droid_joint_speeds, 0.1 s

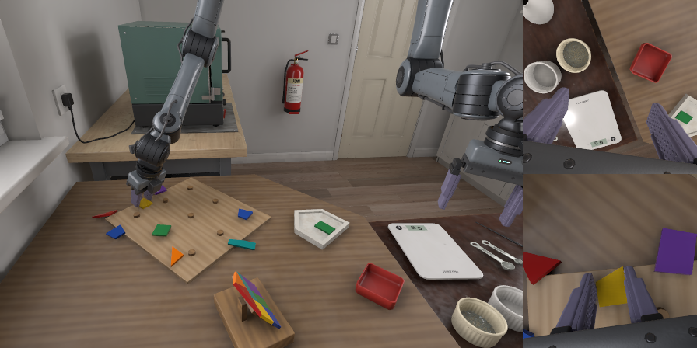R joints -22 20 2 76 7 -67 -64, 183 -506 29, -20 -39 -90, -88 48 -1, 35. L joints -2 1 0 103 27 -101 135, 418 278 240, 3 -6 -100, -31 -95 5, 94. Torso joints 785. Base. Camera 920 -83 555, -87 -7 -48, -10 99 4

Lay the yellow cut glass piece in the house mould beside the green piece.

[-0.03, 0.00, 0.01, 0.05, 0.00, -0.02, 0.00, 0.68, 0.00, 0.00, 0.00, 0.00, 0.00, 0.00, 0.00, 0.00, 0.000, 0.000, 0.000, 0.00]
